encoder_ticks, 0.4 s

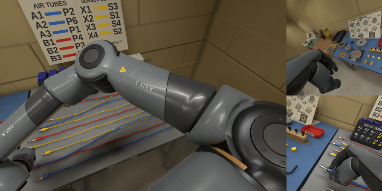R joints 98 4 -98 79 -126 65 -47, 467 233 75, 8 35 -93, 97 -25 -1, 6, tips 16 36 123, 24 58 124, 6 60 124, -14 43 57. L joints 118 146 -67 110 -94 110 -155, 247 524 509, 0 1 -100, -68 -73 -1, 22, tips 16 -28 124, 25 -66 124, 6 -66 124, -13 -40 66. Torso joints 721. Base. Head -35 48. Camera 115 -44 614, 55 -38 -74, -57 -82 0
3167,2093,931,2944,611,2783,1517,6,16,36,123,24,58,124,6,60,124,-14,43,57,3386,3714,1289,3296,977,3304,288,22,16,-28,124,25,-66,124,6,-66,124,-13,-40,66,721,0,0,2048,1650,2595

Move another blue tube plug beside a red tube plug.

3155,2047,924,2876,635,2795,1466,0,21,63,111,23,44,118,6,46,117,-14,43,57,3386,3714,1289,3295,978,3303,288,22,16,-28,124,25,-66,124,6,-66,125,-13,-40,66,721,0,0,2048,1651,2595
